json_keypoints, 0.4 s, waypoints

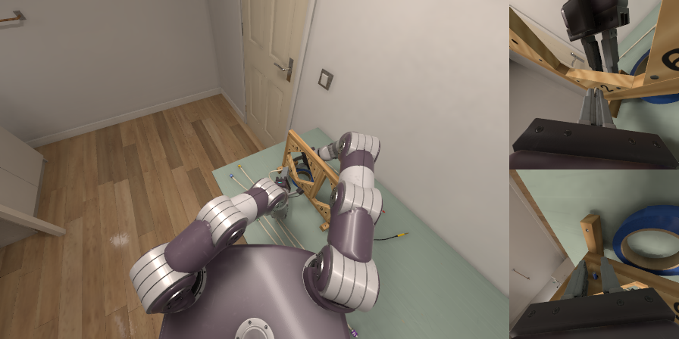R 594 -209 76, 25 64 -73, -71 -40 -58, 26. L 547 -157 81, 97 -23 -1, -10 -36 -93, 4. Base. Head 0 54. Camera 17 -3 822, 59 0 -81, 0 -100 0
{"right": {"points": [564.4, -285.5, 163.9, 610.1, -199.9, 89.8, 577.5, -218.0, 62.9]}, "left": {"points": [430.2, -129.2, 82.5, 545.8, -161.2, 69.7, 548.1, -152.7, 91.8]}, "base": [0.0, 0.0, 0.000], "head": [-0.001, 0.943]}

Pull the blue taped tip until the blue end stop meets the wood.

{"right": {"points": [564.6, -284.5, 164.0, 610.3, -198.8, 89.8, 577.8, -216.9, 63.0]}, "left": {"points": [431.0, -130.5, 82.9, 546.7, -161.9, 71.6, 548.7, -154.7, 90.2]}}
